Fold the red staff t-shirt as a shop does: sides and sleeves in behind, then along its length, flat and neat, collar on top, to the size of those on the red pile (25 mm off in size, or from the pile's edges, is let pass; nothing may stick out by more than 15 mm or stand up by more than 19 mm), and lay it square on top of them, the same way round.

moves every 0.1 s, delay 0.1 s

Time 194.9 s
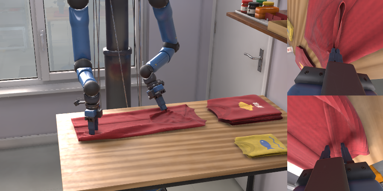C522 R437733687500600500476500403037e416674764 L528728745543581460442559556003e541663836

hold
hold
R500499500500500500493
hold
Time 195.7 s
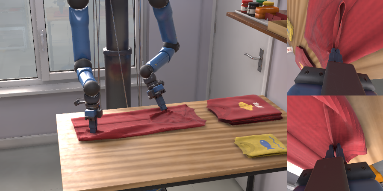C522 R437733687500600500476500403012e416674764 L528728745543581460442559556003e541663836

hold
R500500500500500500494
R500500500500500500492
R500500500500500500492
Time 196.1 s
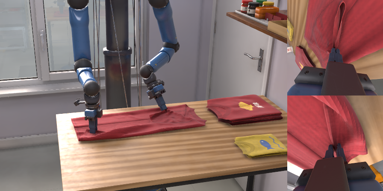C522 R437733687500600500476500403015e416674764 L528728745543581460442559556003e541663836

R500500500500500500493
R500500500500500500495
hold
hold
hold
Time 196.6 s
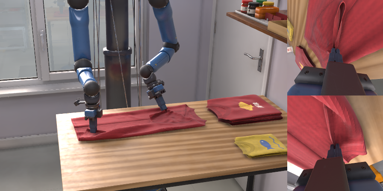C522 R437733687500600500476500403004e416674764 L528728745543581460442559556003e541663836

hold
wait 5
R499499500
R499497500499498500500
R498494499498496500500
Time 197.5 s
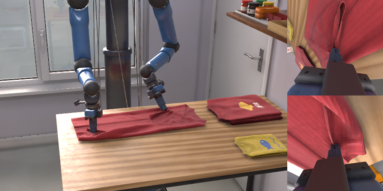C522 R437733687500600500476500403002e416674764 L528728745543581460442559556003e541663836

R497492498497495500500
R495490498496494500500
R494489498495493501500
R494490498494492501500
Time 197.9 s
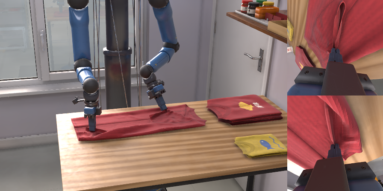C522 R436729686500600496484496401002e416674766 L528728745543581460442559556003e541663836

R494492498494491501500
R493495498495491500500
R493498498495492500500
R492499498494492500500
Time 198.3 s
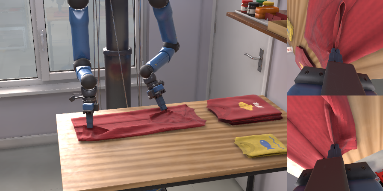C522 R433726686500599487497487401002e414675770 L528728745543581460442559556003e541663836

R491500498494491500500
R491500499494491499500
R491500500494492499500
R491499500494492499500
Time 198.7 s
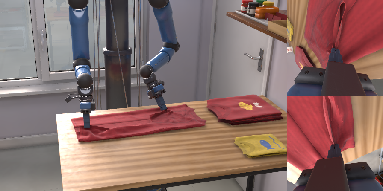C522 R429726685503598479509479403002e413675775 L528728745543581460442559556003e541663836

R492500500494492499500
R493501501493493499500
R495501502492494499500
R496504503491496498500
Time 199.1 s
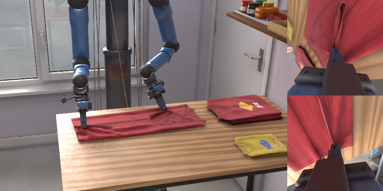C522 R426726685507595470520469407002e412676782 L528728745543581460442559556003e541663836

R496508503491497498500
R496509503492498498500
R497508503494498498500
R498505503496499499500
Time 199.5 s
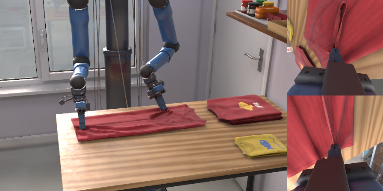C522 R424729686512590459524457413002e411676790 L528728745543581460442559556003e541663836

R499503502497499500500
hold
hold
hold
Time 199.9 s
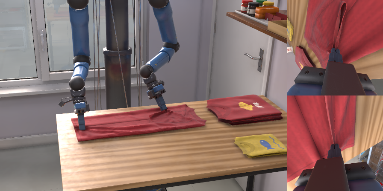C522 R424730687513588455525453415002e411675793 L528728745543581460442559556003e541663836

hold
L500498499
R500499499 L501496498
R500497498 L502492496502500499500
R500495498 L502488494503501498500
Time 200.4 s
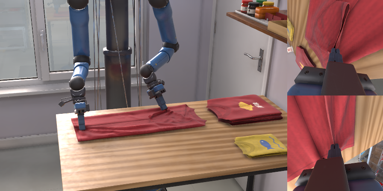C522 R424730687513588455525453415002e411675793 L529727744543581460442559556003e541663836

R501494497 L503484492503501497500
R501494496 L504481489504501497500
R502492494500500499500 L505477486505502496500
R502491493 L506475484506502496500
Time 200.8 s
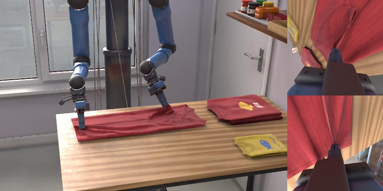C522 R424727685513588455525453415002e411675792 L530720740546581464445558561003e536665834

R502491492 L507474482506502495500
R503490491 L507474480506502495500
R503490491 L507474479507502495500
R503490490 L507475479507503495500
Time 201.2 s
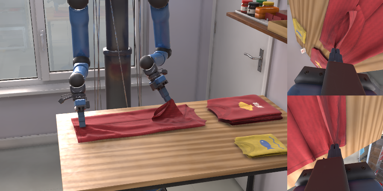C522 R425723682514588455525453415002e411676788 L533708732551581470452555568003e529670826

R503490489502500501500 L508476479506505494500
R503490489504500501500 L508477478505507494500
R504490488504500501500 L508478477505508495500
R505490486504500501500 L508479476505509495500
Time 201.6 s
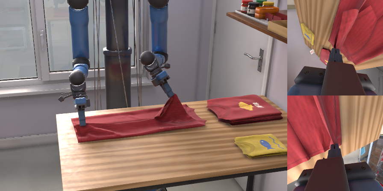C522 R426719677513590459525457413002e412676781 L536698722555579473463553576003e523674814

R505492486504500502500 L508480475504509494500
R504494486504500502500 L508482474504509495500
R504495485505500501500 L509484472505508497500
R505496485506500501500 L510485471505509498500
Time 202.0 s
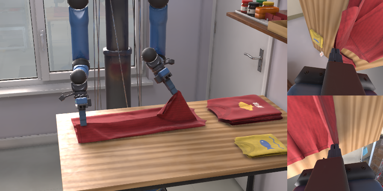C522 R428716670511593464526463411002e413675771 L540689710557577471477549584003e519676802

R505498484507500502500 L510486470505509499500
R505498484507499502500 L510488470506509500500
R505498484506499502500 L510491469506509500500
R504499485506500502500 L510495469506509501500
